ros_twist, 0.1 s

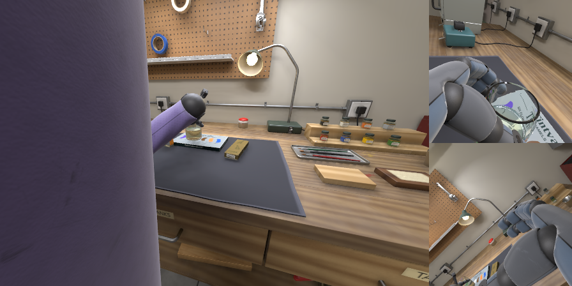R 450 -116 385, -28 96 -8, 96 27 -3, 83, tips 17 -11 104, 26 92 107, 7 92 107. L 411 640 112, 62 50 -60, 62 -79 -1, 62, tips 17 1 107, 26 -77 107, 7 -77 107. Head 60 21. Camera 199 81 258, 46 81 -37, 87 -50 0

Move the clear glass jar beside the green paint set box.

right_twist: {linear: {x: 0.000, y: 0.000, z: 0.000}, angular: {x: 0.00, y: 0.00, z: 0.00}}
right_gripper: {position: 0.083}
right_thumb: {thumb_x: 0.000, thumb_y: 0.000, thumb_z: 0.000}
right_index: {index_x: 0.000, index_y: 0.000, index_z: 0.000}
right_middle: {middle_x: 0.000, middle_y: 0.000, middle_z: 0.000}
left_twist: {linear: {x: 0.129, y: 0.124, z: -0.003}, angular: {x: 0.00, y: 0.00, z: 0.00}}
left_gripper: {position: 0.047}
left_thumb: {thumb_x: 0.000, thumb_y: 0.000, thumb_z: 0.000}
left_index: {index_x: 0.000, index_y: 0.000, index_z: 0.000}
left_middle: {middle_x: 0.000, middle_y: 0.000, middle_z: 0.000}
head: {pan: 0.00, tilt: 0.00}
